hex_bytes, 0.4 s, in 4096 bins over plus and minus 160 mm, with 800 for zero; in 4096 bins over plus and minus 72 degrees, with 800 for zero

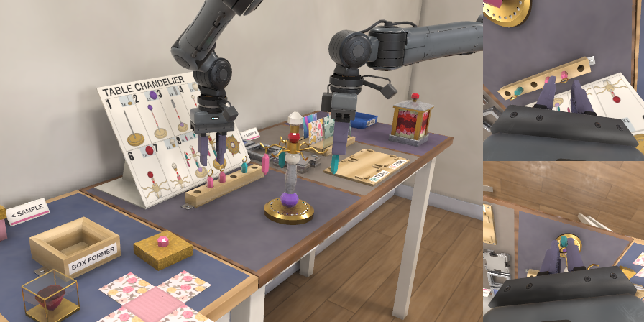R 221 309 954, 0 100 0, -22 0 -97, 17. L -60 380 1052, 0 100 0, -94 0 -34, 31. Base. Camera 483, 1 34 94, 100 -3 0

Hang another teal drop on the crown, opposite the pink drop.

800800800800800800E597F98017FE7FE8014EDAA4800800800
